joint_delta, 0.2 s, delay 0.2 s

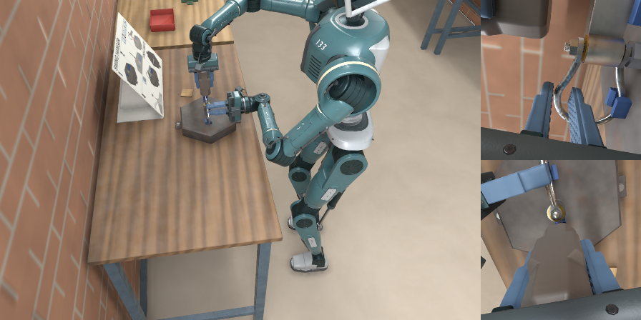R joints 90 22 -93 81 -89 87 -42, 516 -81 180, 0 0 -100, 98 19 0, 43. L joints 35 5 -84 87 -55 -94 -2, 494 -5 117, 97 24 1, -1 10 -100, 18. Torso joints 477. Base. Camera 329 1163 1138, 3 -67 -75, -100 -4 0

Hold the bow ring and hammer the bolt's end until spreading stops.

R504500501502501505503490 L500502501504501500498482 B500500500
